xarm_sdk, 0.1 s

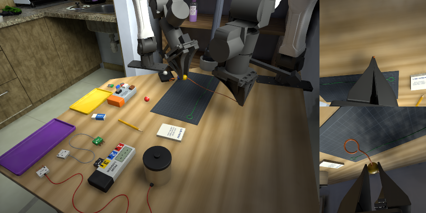R 267 -62 82, 33 54 -77, -86 52 -1, 19. L 370 140 78, -5 -5 -100, 89 -45 -2, 0. Camera 864 91 411, -74 -31 -60, -36 93 -4
right.set_servo_cartesian([267.4, -62.5, 81.6, -179.3, 39.3, -120.6])
right.set_gripper_position(218)
left.set_servo_cartesian([369.7, 140.3, 77.6, -178.9, 3.8, 63.2])
left.set_gripper_position(0)

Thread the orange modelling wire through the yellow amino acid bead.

right.set_servo_cartesian([267.7, -61.7, 82.6, -179.5, 40.9, -122.0])
right.set_gripper_position(204)
left.set_servo_cartesian([371.2, 143.3, 77.6, -178.9, 3.8, 63.2])
